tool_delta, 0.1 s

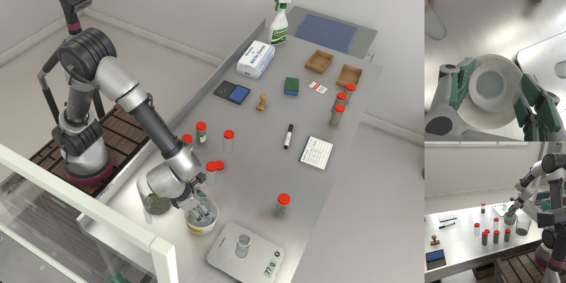R 4 1054 613, 45 88 16, 35 0 -94, 68. Camera 1154, 3 76 65, 100 -3 0

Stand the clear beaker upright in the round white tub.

R498500504500500500494
